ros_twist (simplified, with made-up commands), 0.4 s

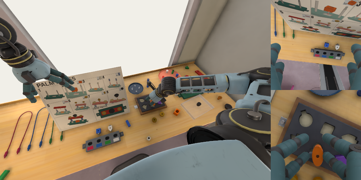R 403 -275 66, 32 10 -94, 30 -95 0, 21, tips 19 -19 131, 19 19 131, -19 20 131, -19 -19 132. L 477 154 318, 0 0 -100, 0 -100 0, 112, tips 19 66 131, 19 -66 131, -19 -66 131, -19 66 131. Base. Head -25 52. Camera 122 -33 633, 56 -26 -79, -42 -91 0

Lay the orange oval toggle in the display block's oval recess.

right_twist: {linear: {x: -0.003, y: -0.001, z: -0.024}, angular: {x: 0.00, y: 0.00, z: 0.05}}
right_gripper: {position: 0.022}
right_thumb: {thumb_x: 0.000, thumb_y: 0.000, thumb_z: 0.000}
right_index: {index_x: 0.000, index_y: 0.000, index_z: 0.000}
right_middle: {middle_x: 0.000, middle_y: 0.000, middle_z: 0.000}
right_ring: {ring_x: 0.000, ring_y: 0.000, ring_z: 0.000}
left_twist: {linear: {x: 0.000, y: 0.000, z: 0.000}, angular: {x: 0.00, y: 0.00, z: 0.00}}
left_gripper: {position: 0.112}
left_thumb: {thumb_x: 0.000, thumb_y: 0.000, thumb_z: 0.000}
left_index: {index_x: 0.000, index_y: 0.000, index_z: 0.000}
left_middle: {middle_x: 0.000, middle_y: 0.000, middle_z: 0.000}
left_ring: {ring_x: 0.000, ring_y: 0.000, ring_z: 0.000}
cmd_vel: {linear: {x: 0.000, y: 0.000}, angular: {z: 0.000}}
head: {pan: 0.00, tilt: 0.00}
